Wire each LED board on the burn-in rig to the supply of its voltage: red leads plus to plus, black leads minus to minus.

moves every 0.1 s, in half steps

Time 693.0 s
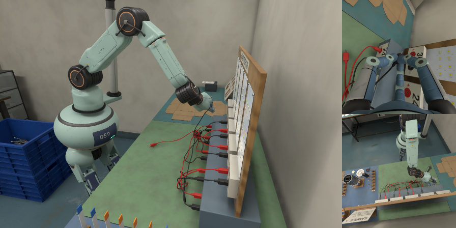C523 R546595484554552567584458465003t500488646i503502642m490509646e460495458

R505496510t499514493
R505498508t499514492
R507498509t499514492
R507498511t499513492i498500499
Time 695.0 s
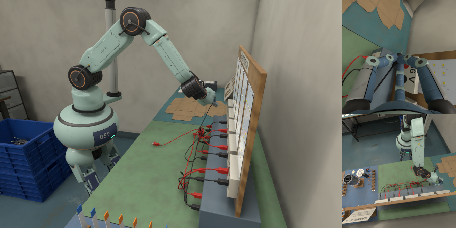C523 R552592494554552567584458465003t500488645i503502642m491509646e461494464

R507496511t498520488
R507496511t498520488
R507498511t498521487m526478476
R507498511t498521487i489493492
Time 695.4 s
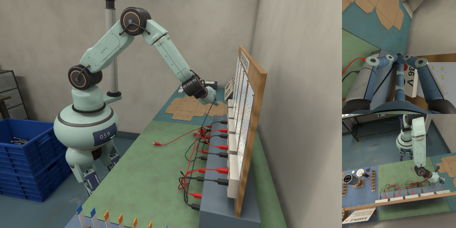C523 R554591496554552566584458465003t500488645i503502642m491509646e462494465

R506496513t498521487
R506496513t498521487
R506496513t498521487
R508498514t498521487m526477475
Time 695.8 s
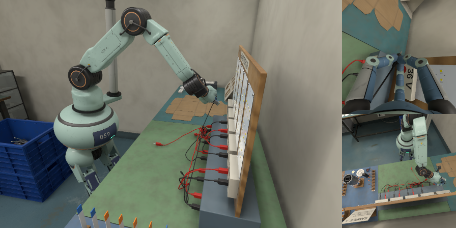C523 R554591498554552566584458465002t500488645i503502642m491509646e462494466

R508498512t498521487
R505498508t498521487
Rt498521487m526478476
Rt498521487
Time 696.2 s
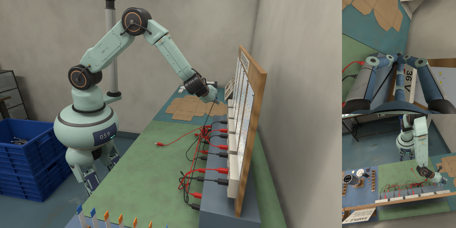C523 R555590499554552567584458465002t500488645i503502642m491509646e462494467

Rt498521487
Rt498521487m526477475
Rt498521487
Rt498521487
Rt498521487m526478476
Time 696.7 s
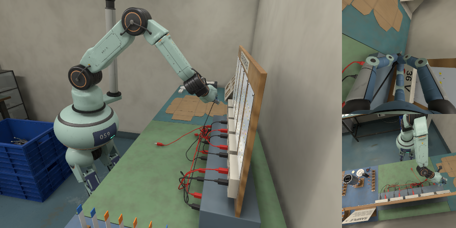C523 R555590499554552567584458465002t500488645i503502642m491509646e462494467

Rt498521487
Rt498521487
Rt498521487m526477475
Rt498521487
Rt498521487
Rt498521487m526478476
Rt498521487
Rt498521487
Rt498521487m526477475
Rt498521487i490493493
Rt498521487
Rt498521487
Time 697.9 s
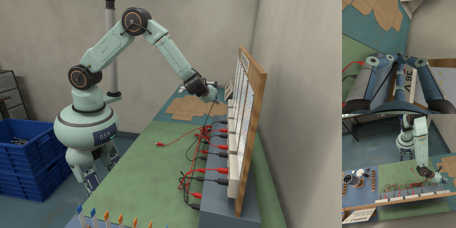C523 R555590499554552567584458465002t500488645i503502642m491509646e462494467

Rt498521487
Rt498521488
Rt498521488
Rt498521488m526478476
Rt498521487
Rt498520488m525478477
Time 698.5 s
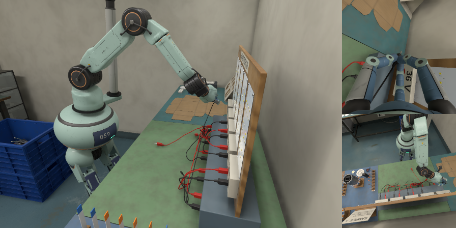C523 R555590499554552567584458465003t500488645i503502642m491509646e462494467

Rt498520488i491494494
Rt498520488
Rt498521488
Rt498521488
Rt498520488
Rt498520488i492494494m524478478
Rt498520488
Rt498520488
Rt498520488m525478477
Rt498520488
R499500502500510500500t498520488
R496502499501524498500t498520488
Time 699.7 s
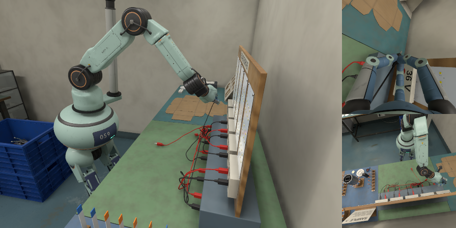C523 R556590499555552565583458463003t500488645i503502642m491509646e462494467

R491502495503534499500t498520488
R489504489502538501500t498520488
R490508486500538500500t498520488
R490510481500538500500t498520488
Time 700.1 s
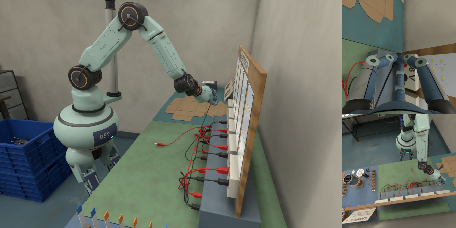C523 R554591497569551551572458445003t500488645i503502642m491509646e458489470

R491510478500538500500t498520488
R493512474500538500500t498520488
R497514473500540500500t498520488
R503514475500540500500t498520488
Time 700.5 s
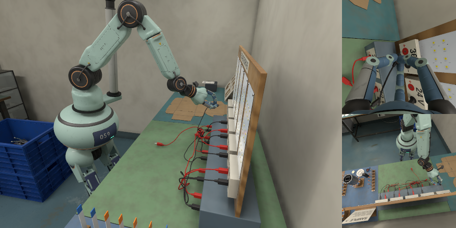C523 R553593490582550527551458425003t500488645i503502642m491509646e457487473

R507514477500540500500t498520488
R509512482500538500500t498520488
R509510486500538500500t498519488
R511508489500540500500t498519488
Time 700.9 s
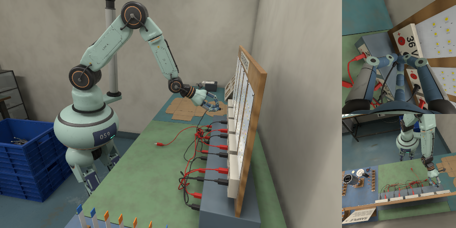C523 R556596485586550503527459413003t500488645i503502642m492509646e459488479

R509506493498540499500t498520489m524477477
R508504496498540499500t498520488m525477476
R503504499500530500500t498521488
R501502498500516500500t498520488m524477477
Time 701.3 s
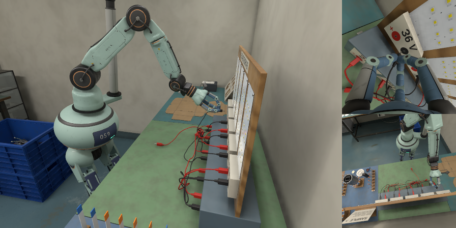C523 R557597484585550482506458409003t500488645i503502642m492509646e461490486

R501500498t498518490i495496497m521479481
Rt498514492i499499499m516481485
Rt498515492m518480484
Rt498515492
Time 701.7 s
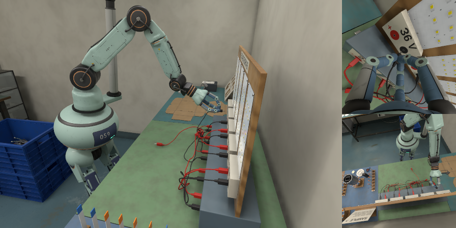C523 R557597483584550478501458409003t500488646i504502642m492509646e461490486

Rt498516491
Rt498516491i497498499m518479483
Rt498516491
Rt498516491
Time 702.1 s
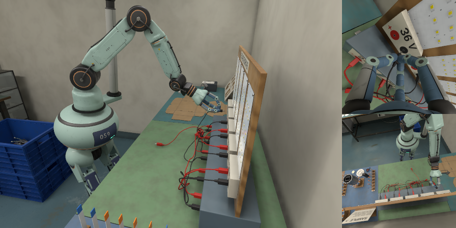C523 R557597483584550478502458409003t500488646i504502642m492509646e461491486

Rt498516491
Rt498516491
Rt498516491i498499499m517479484
Rt498516491
Rt498516491
Rt498516491
Rt498516491
Rt498516491
Rt498516491
Rt498516491
Rt498516491
Rt498516491
Rt498516491
Rt498516491
R503502497498502499500t498516491
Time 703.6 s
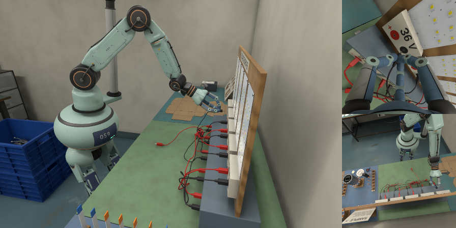C523 R557597483584550478502458409003t500488646i504502643m492509646e461491486

R507504494498504495500t498516491m516479484
R511504493500504496500t498518490i495497497m519478482
R515500495t498519489i494497496m519477481
R517500494t498519489
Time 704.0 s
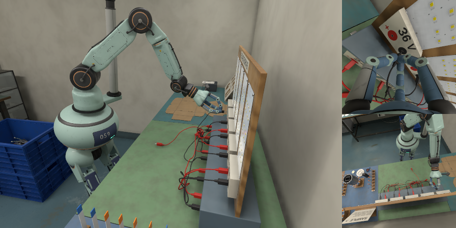C523 R559598482584548476499458409003t500488646i504502642m492509646e463492486

R519502494t498519489
R524502494t498520488i493496495m521477479
R528504493t498522486i490495493m524476476
R524502494t498524484i488493492m526475473
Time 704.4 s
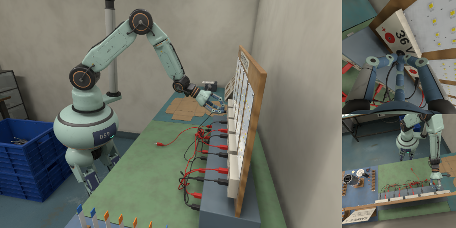C523 R562598481584548476499458409003t500488646i503501641m491509646e464494486

Rt500523486i480489484m528481477
R507504498
R500504500
R496504500
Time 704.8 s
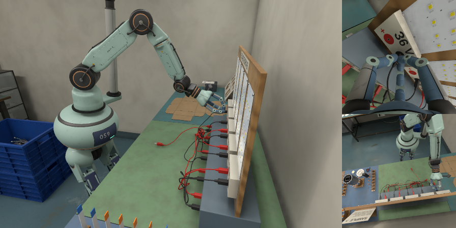C523 R563598481584548476498458409003t500489645i503502642m492510646e464494486

Ri480488482m527479476
hold
hold
R500502500t500516491i485491488m520484485
R503502499t500505498i495497497m506495497
